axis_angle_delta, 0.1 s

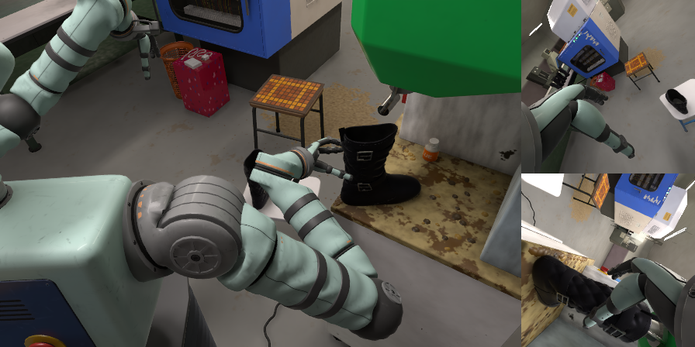R 382 -474 914, 4 -91 -41, 100 4 0, 81, tips 12 -7 104, 18 86 105, 3 86 105. L 570 -55 1085, 0 0 -100, -100 0 0, 81, tips 13 10 103, 18 -89 104, 3 -89 105. Camera -232 -350 1509, 71 7 -71, 0 -100 -10

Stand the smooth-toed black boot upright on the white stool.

right position: 0.1 -2.9 -1.4; rotation: 0.97 -0.20 0.16 0.1; thumb: 0.0 -0.1 0.0; index: 0.0 0.1 0.0
left position: 0.0 0.0 0.0; rotation: -0.56 -0.81 0.16 0.1
